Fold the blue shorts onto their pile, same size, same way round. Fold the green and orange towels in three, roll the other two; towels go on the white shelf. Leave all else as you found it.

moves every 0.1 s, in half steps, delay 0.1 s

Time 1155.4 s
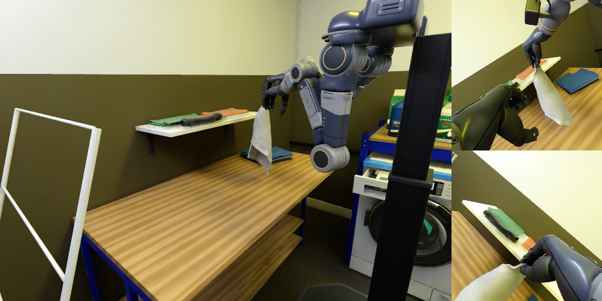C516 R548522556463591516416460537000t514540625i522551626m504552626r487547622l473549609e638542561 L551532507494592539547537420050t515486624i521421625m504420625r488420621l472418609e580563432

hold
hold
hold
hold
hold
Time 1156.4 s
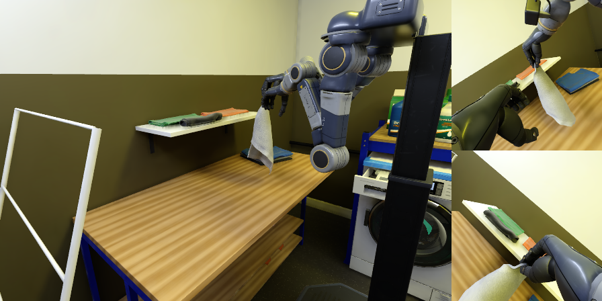C516 R548522556463591516416460537000t514540625i522551626m504552626r487547622l473549609e638542561 L550532507494592539547537420050t515486624i521421625m504420625r488420621l472418609e580563432

hold
hold
hold
hold
hold
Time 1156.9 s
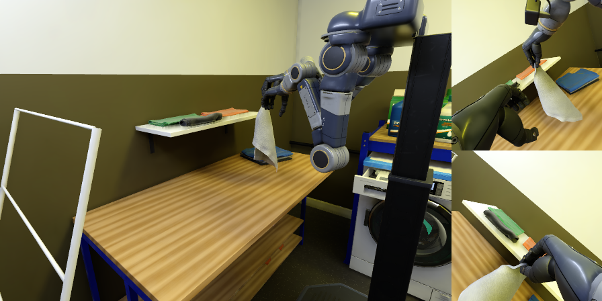C516 R548522556463591516416460537000t514540625i522551626m504552626r487547622l473549609e638542561 L551532507494592539547537420050t515486624i521421625m504420625r488420621l472418609e580563432

hold
hold
hold
hold
hold
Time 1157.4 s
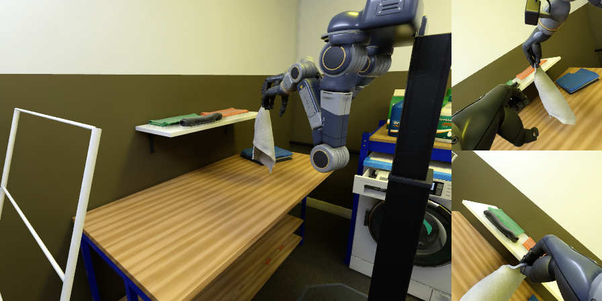C516 R548522556463591516416460537000t514540625i522551626m504552626r487547622l473549609e638542561 L551532507494592539547537420050t515486624i521421625m504420625r488420621l472418609e580563432

hold
hold
hold
hold
hold
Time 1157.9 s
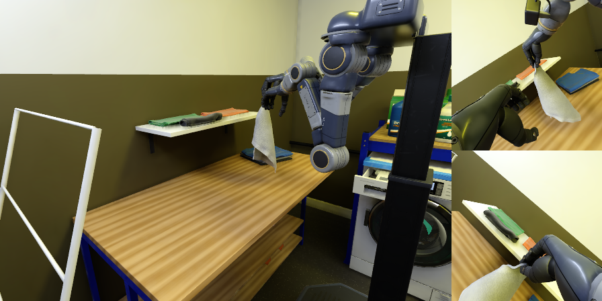C516 R548522556463591516416460537000t514540625i522551626m504552626r487547622l473549609e638542561 L551532507494592539547537420050t515486624i521421625m504420625r488420621l472418609e580563432

hold
hold
hold
hold
hold
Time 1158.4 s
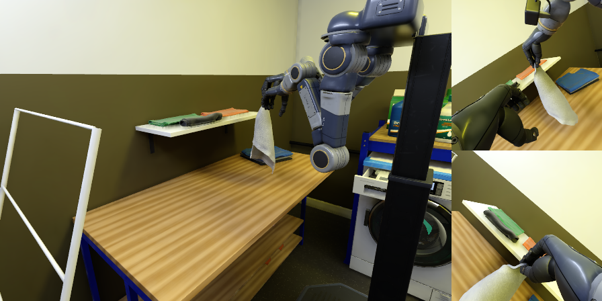C516 R548522556463591516416460537000t514540625i522551626m504552626r487547622l473549609e638542561 L551532507494592539547537420050t515486624i521421625m504420625r488420621l472418609e580563432

hold
hold
hold
hold
hold
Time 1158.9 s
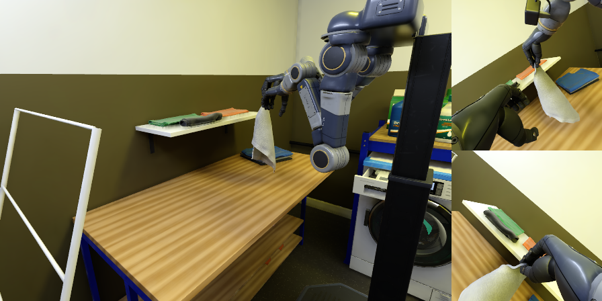C516 R548522556463591516416460537000t514540625i522551626m504552626r487547622l473549609e638542561 L551532507494592539547537420050t515486624i521421625m504420625r488420621l472418609e580563432

hold
hold
hold
hold
hold
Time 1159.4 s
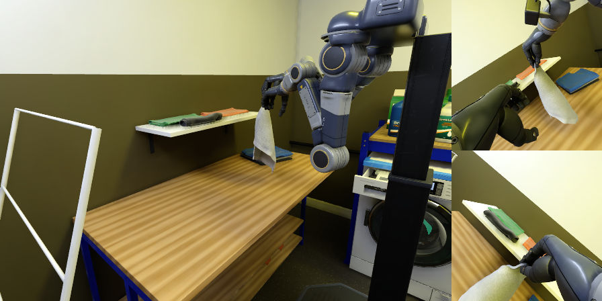C516 R548522556463591516416460537000t514540625i522551626m504552626r487547622l473549609e638542561 L551532507494592539547537420050t515486624i521421625m504420625r488420621l472418609e580563432

hold
hold
hold
hold
hold
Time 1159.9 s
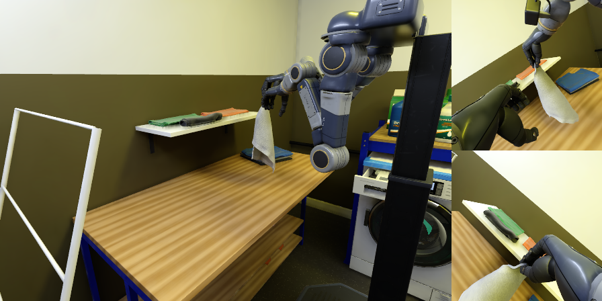C516 R548522556463591516416460537000t514540625i522551626m504552626r487547622l473549609e638542561 L551532507494592539547537420050t515486624i521421625m504420625r488420621l472418609e580563432

hold
hold
hold
hold
hold
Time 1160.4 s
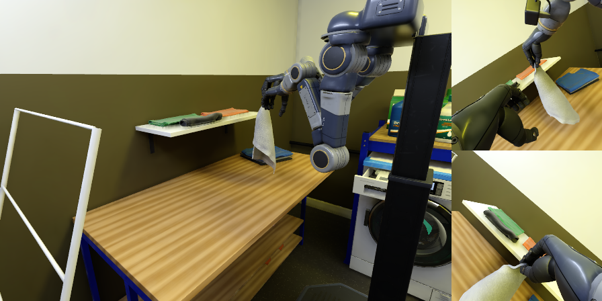C516 R548522556463591516416460537000t514540625i522551626m504552626r487547622l473549609e638542561 L551532507494592539547537420050t515486624i521421625m504420625r488420621l472418609e580563432

hold
hold
hold
hold
hold
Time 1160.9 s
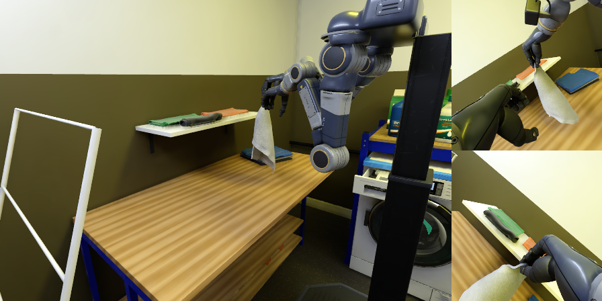C516 R548522556463591516416460537000t514540625i522551626m504552626r487547622l473549609e638542561 L551532507494592539547537420050t515486624i521421625m504420625r488420621l472418609e580563432

hold
hold
hold
hold
hold
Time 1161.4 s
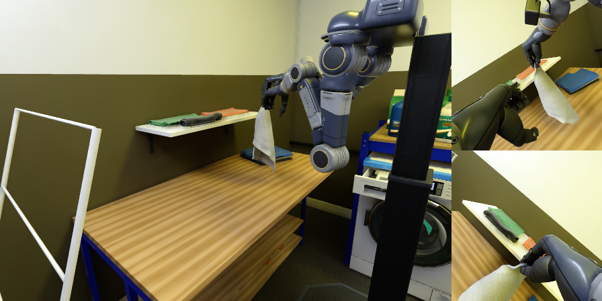C516 R548522556463591516416460537000t514540625i522551626m504552626r487547622l473549609e638542561 L551532507494592539547537420050t515486624i521421625m504420625r488420621l472418609e580563432

hold
hold
R505498496500496500500 L496500495500502497500t500495500i500505500m500505500r500505500l500506500
R506498495500492500500 L491502492501504494500
R506498495500486500500 L486506488498504491500t500495500i500505500m500505500r500505500l500505500
R508500494500482500500 L482508486497506490500t500499500i500501500m500501500r500503500
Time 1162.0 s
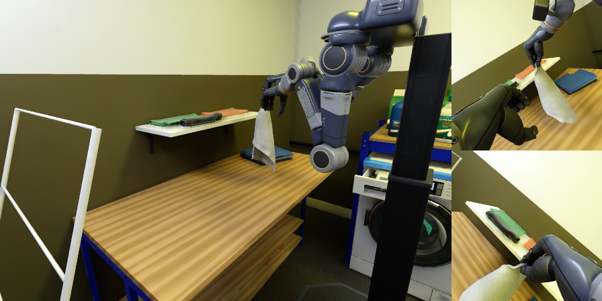C516 R548522556462592514414460532000t514540625i522551626m504552626r487547622l473549609e639543561 L549533506499592539546535418041t515481624i521426625m504425625r488425621l472424609e580563433

R511500494500480500500 L478508487499508488500t500493499i500504500m500502500
R512498493500480500500 L476508485499508486500t500498500i500501500m500502500r500501500
R512500493500478500500 L478508487499508486500t500492499i500505499m500503499
R511500494500478500500 L479508488500510487500t500501500i500499500m500501500
R511500494500478500500 L480510490499510486500i500499500
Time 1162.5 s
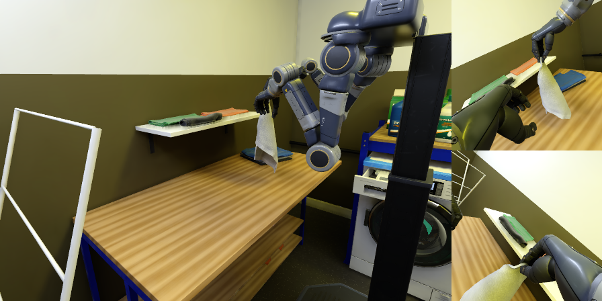C516 R551522554460592506409460514000t514540625i522551626m504552626r487547622l473549609e645544560 L543536503514592537543528414031t515475624i521430625m504428625r488427621l472425609e576563436

R511500494500478500500 L481510491499508486500t500504501
R511500494499478498500 L481510491499508486500
R511498492500478500500 L481510494499508486500
R510498493500478500500 L482510496498508487500
R511500494500478500500 L485510496499508488500
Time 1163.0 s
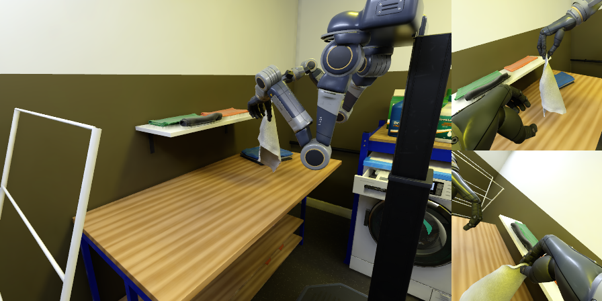C516 R554522553460592497408460494000t514540625i522551626m504552626r487547622l473549609e648544561 L538539501529589534540521411036t515479625i521428625m504428625r488427621l472425609e571562440

R511500494500478500500 L486512498500508487500
R510500493499480498500 L487512500499508486500
R510500493500480497500e506490511 L488512501499508486500
R511500494502478499500e506490511 L487512502499508486500
R511500494500478500500e503492508 L490512503500508487500
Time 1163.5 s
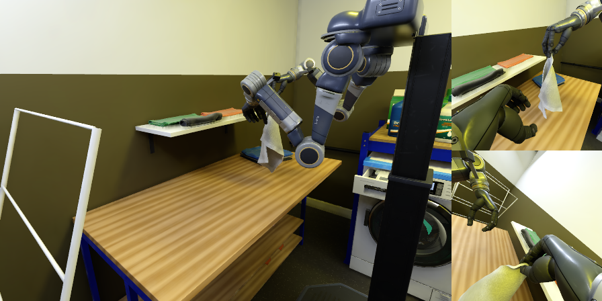C516 R556522551462592490411461475000t514540625i522551626m504552626r487547622l473549609e650542563 L534542502544584531535516408036t515479625i521428625m504428625r488427621l472425609e567561442

R510500493500478500500 L491512504499508488500
R510498493500478500500 L492514506498510487500
R510498493500478500500 L493514508499510486500
R510500493500478500500 L494514509499508486500
R510502493500478500500 L494514512500508487500
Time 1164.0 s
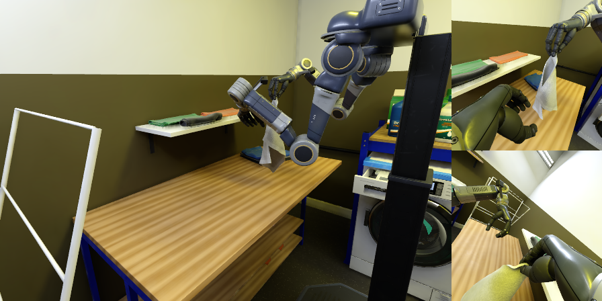C516 R558523550465592482418461457000t514541625i522551626m504552626r487547622l473549609e649540564 L532546504557578526528510405036t515479625i521428625m504428625r488427621l472425609e563559444

R510500493500478500500 L495516514500508487500
R510500493502478499500 L496516515498508487500
R508500494502478499500 L496516515498508487500
R508500494500478500500 L497516517500508487500
R510500493500478500500 L499516518500508487500
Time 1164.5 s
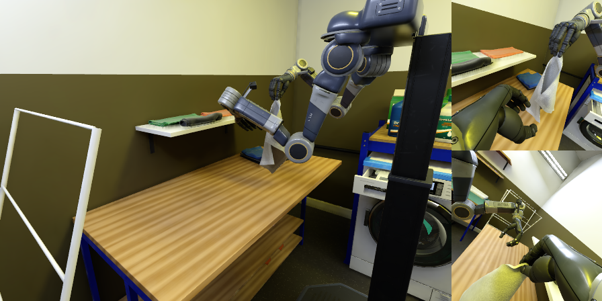C516 R561523548470592475429461441000t514541625i522551626m504552626r487547622l473549609e647538566 L531550509569570520521506403036t515479625i521428625m504428625r488427621l472425609e560558446

R510498493500480500500 L499518518499508486500
R508498494502480499500 L498518521498508487500
R508500494502478499500 L499518523499508488500
R508500494500478500500 L501518524500508487500
R508500494500478500500 L502518526499508486500
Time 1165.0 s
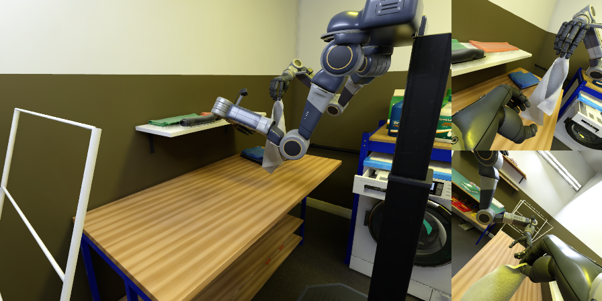C516 R563523547476592470443462428000t514541625i522551626m504552626r487547622l473549609e644535568 L531555515579560513514503401036t515479625i521428625m504428625r488427621l472425609e556556450

R510500493500478500500 L505518526499508486500
R508500491502478499500 L505518526499508488500
R507500492502480499500 L505518526499506488500
R508500494500482500500e490486510 L505516526499506488500
R506500495500486500500 L505514521500506490500
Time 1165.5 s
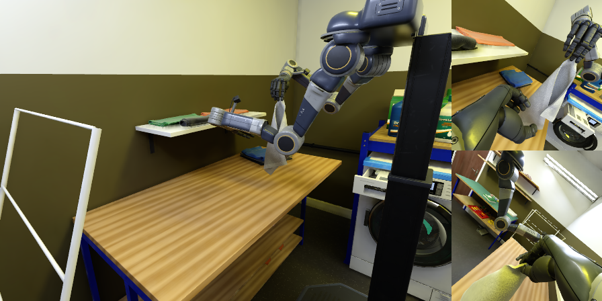C516 R565524545483593467458462417000t514542624i522551626m504551626r487547622l473549609e640532570 L532560523587549506507500400036t515479625i521428625m504428625r488427621l472425609e552553454

R505500496500490500500 L505510514501504494500
R504500495500494500500 L502504506
L500500500500500500500
hold
hold
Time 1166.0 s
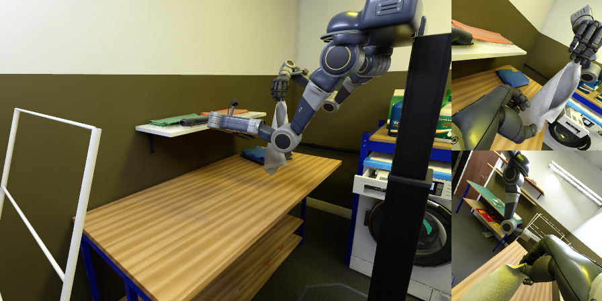C516 R565524545484593466462462415000t514542624i522551626m504551626r487547622l473549609e639531571 L532562525588547504505500400036t515479625i521428625m504428625r488427621l472425609e551552456

hold
hold
hold
hold
R503500498
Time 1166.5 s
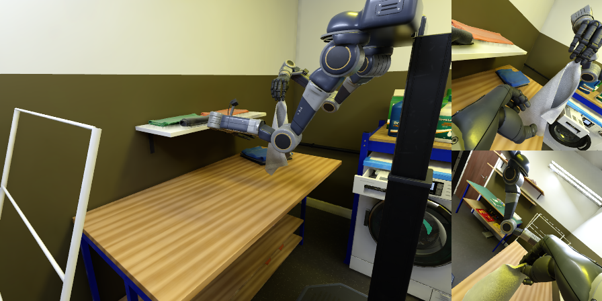C516 R565524545484593466462462416000t514542624i522551626m504551626r487547622l473549609e639531571 L532562525588547504505500400036t515479625i521428625m504428625r488427621l472425609e551552456

hold
hold
hold
hold
hold
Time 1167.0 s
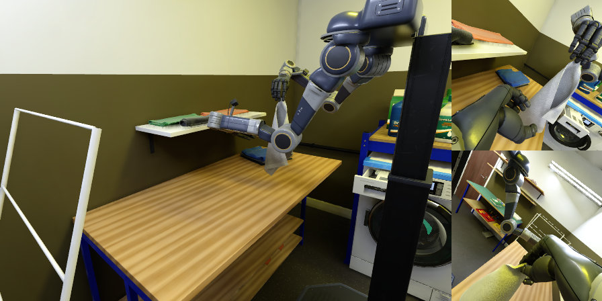C516 R566524545484593466462462416000t514542624i522551626m504551626r487547622l473549609e639532571 L532562525588547504505500400036t515479625i521428625m504428625r488427621l472425609e551552456

hold
hold
hold
hold
hold
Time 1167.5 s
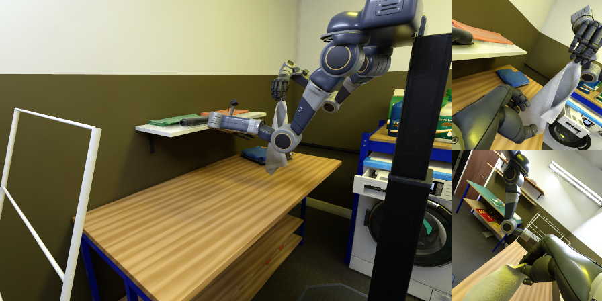C516 R566524545484593466462462416000t514542624i522551626m504551626r487547622l473549609e639532571 L532562525588547504505500400036t515479625i521428625m504428625r488427621l472425609e551552456

hold
hold
hold
hold
hold
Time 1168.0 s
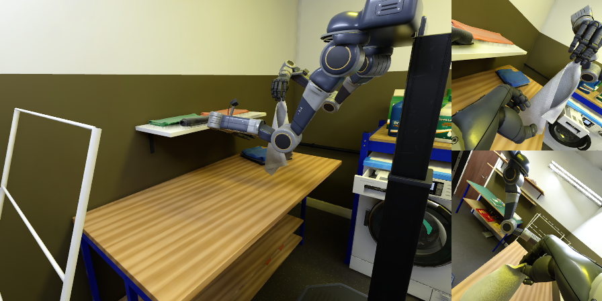C516 R566524545484593466462462416000t514542624i522551626m504551626r487547622l473549609e639532571 L532562525588547504505500400036t515479625i521428625m504428625r488427621l472425609e551552456

hold
hold
hold
hold
hold
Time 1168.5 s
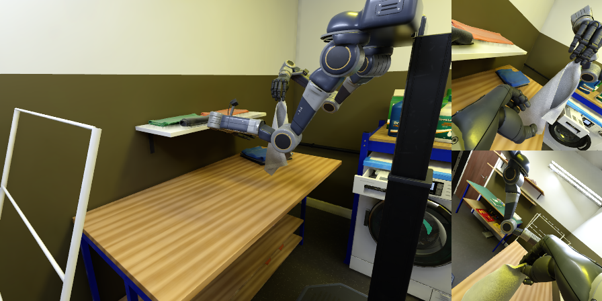C516 R566524545484593466462462416000t514542624i522551626m504551626r487547622l473549609e639532571 L532562525588547504505500400036t515479625i521428625m504428625r488427621l472425609e551552456

hold
hold
hold
hold
hold
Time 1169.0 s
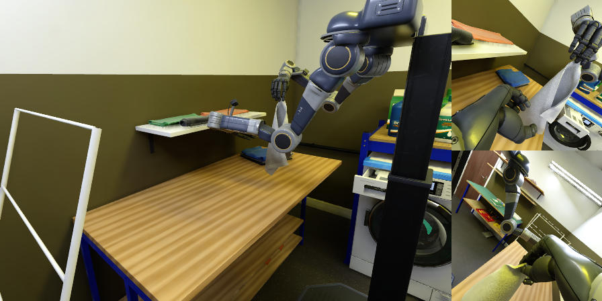C516 R566524545484593466462462416000t514542624i522551626m504551626r487547622l473549609e639532571 L532562525588547504505500400036t515479625i521428625m504428625r488427621l472425609e551552456

hold
hold
hold
hold
hold
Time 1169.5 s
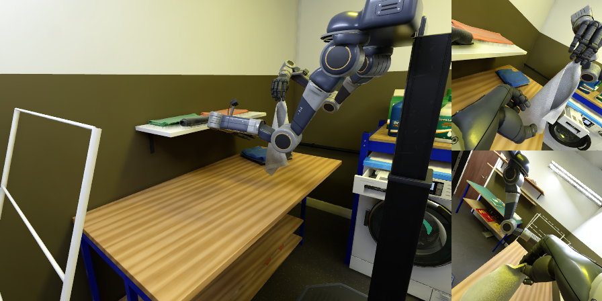C516 R566524545484593466462462416000t514542624i522551626m504551626r487547622l473549609e639532571 L532562525588547504505500400036t515479625i521428625m504428625r488427621l472425609e551552456

hold
hold
hold
hold
hold
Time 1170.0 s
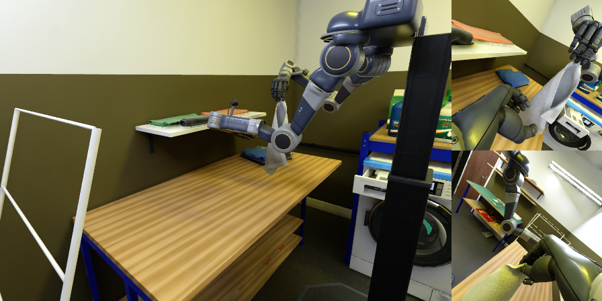C516 R566524545484593466462462416000t514542624i522551626m504551626r487547622l473549609e639532571 L532562525588547504505500400036t515479625i521428625m504428625r488427621l472425609e551552456

hold
hold
hold
L507498500
L513500500
L518502501
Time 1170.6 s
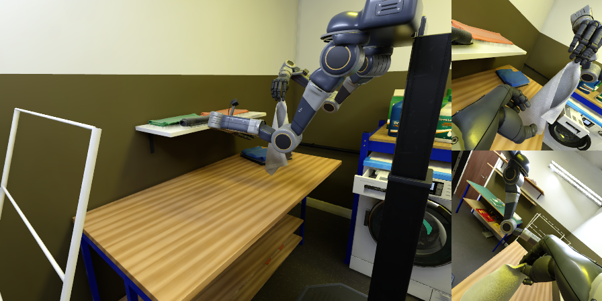C516 R566524545484593466462462416000t514542624i522551626m504551626r487547622l473549609e639532571 L533562525588547504505500400036t515479625i521428625m504428625r488427621l472425609e552552455

L521502502
L524502502
L527504503
L527504503
L526504501
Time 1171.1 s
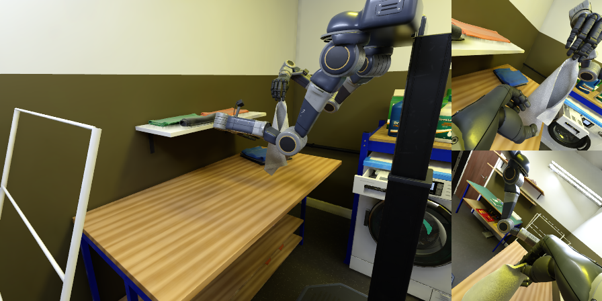C516 R566524545484593466462462416000t514542624i522551626m504551626r487547622l473549609e639532571 L540563526588547504505500400036t515479625i521428625m504428625r488427621l472425609e556555454

L526504501
L526506501
L524506502
L524508502
L526508501
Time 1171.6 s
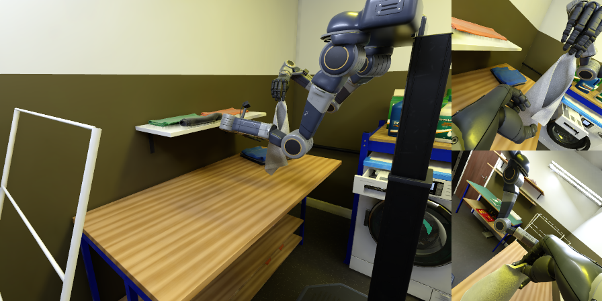C516 R566524545484593466462462416000t514542624i522551626m504551626r487547622l473549609e639532571 L546565527588547504505500400036t515479625i521428625m504428625r488427621l472425609e561557452

L526506501
L526508501
L526508501
L524508499
L523510501
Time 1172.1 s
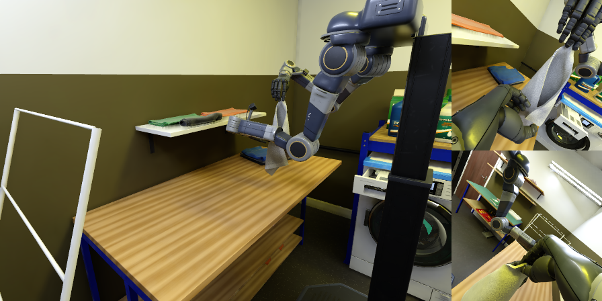C516 R566524545484593466462462416000t514542624i522551626m504551626r487547622l473549609e639532571 L553567528588547504505500400036t515479625i521428625m504428625r488427621l472425609e565559450

R500498497 L523510501
L523510501
L522510499
L519512499
L516508498
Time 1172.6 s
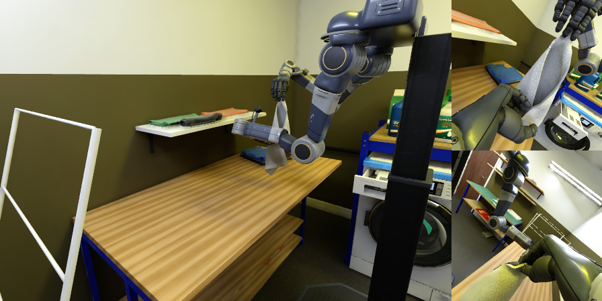C516 R566524545484593466462462416000t514542624i522551626m504551626r487547622l473549609e639531571 L559571529588547504505500400036t515479625i521428625m504428625r488427621l472425609e568560447

L512506499
hold
L503500498
hold
hold
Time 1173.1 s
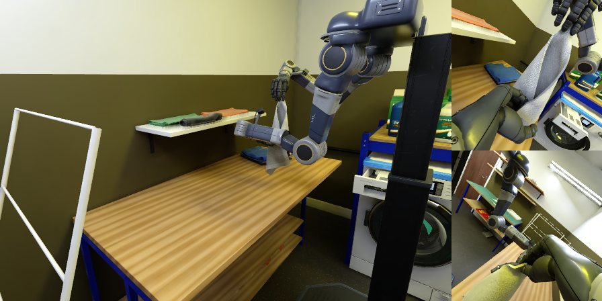C516 R565524545484593466462462416000t514542624i522551626m504551626r487547622l473549609e639531571 L560572529588547504505500400036t515479625i521428625m504428625r488427621l472425609e569560446

hold
hold
hold
hold
hold
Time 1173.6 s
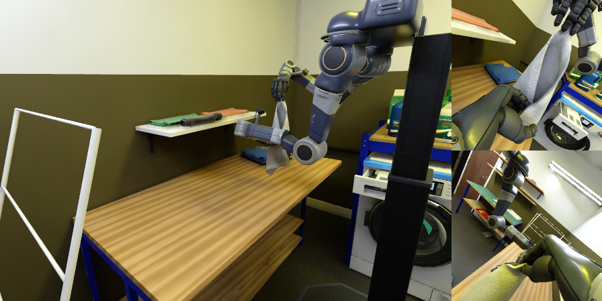C516 R566524545484593466462462416000t514542624i522551626m504551626r487547622l473549609e639531571 L560572529588547504505500400036t515479625i521428625m504428625r488427621l472425609e569560446

hold
hold
hold
hold
hold
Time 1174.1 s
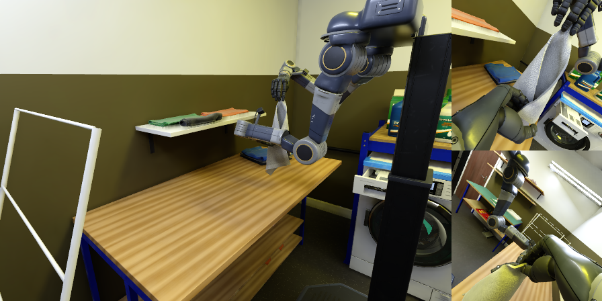C516 R566524545484593466462462416000t514542624i522551626m504551626r487547622l473549609e639531571 L560572529588547504505500400036t515479625i521428625m504428625r488427621l472425609e569560447

hold
hold
hold
hold
hold
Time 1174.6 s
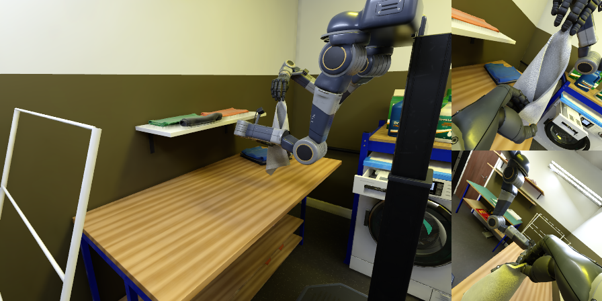C516 R566524545484593466462462416000t514542624i522551626m504551626r487547622l473549609e639531571 L560572529588547504505500400036t515479625i521428625m504428625r488427621l472425609e569560447

hold
hold
Lt500498500m500501500l500501500
L502500499t500494500i500504500m500505500r500505500l500505500
L501500502l500505500
Lt500495500i500504500m500505500r500505500l500505500
